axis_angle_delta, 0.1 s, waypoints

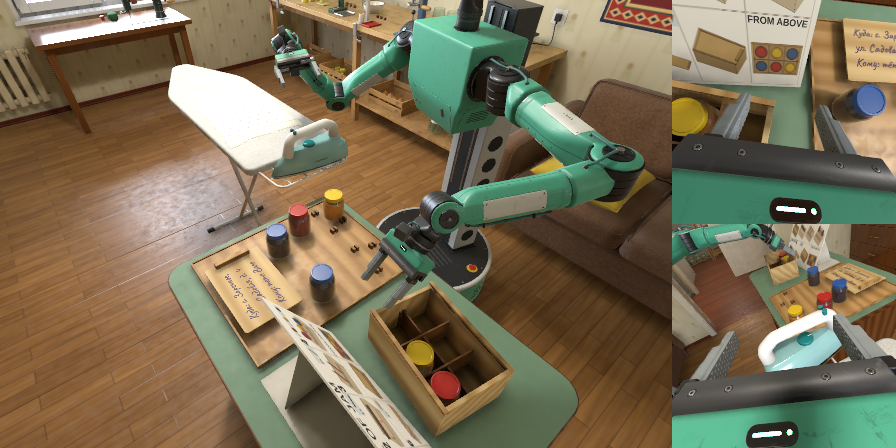R 558 -157 325, 4 96 -28, 99 -7 -10, 110. L 645 605 161, 67 9 -74, 13 -99 0, 76. Base. Camera 916 1042 803, -28 -69 -67, -93 38 -1

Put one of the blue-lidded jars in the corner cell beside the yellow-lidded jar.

right position: 0.0 -0.1 0.0; rotation: 0.68 -0.73 -0.10 0.1
left position: 2.1 -7.2 -0.7; rotation: -0.04 0.01 -1.00 2.9; gripper: 8.0
base: 0.0 0.0 0.0
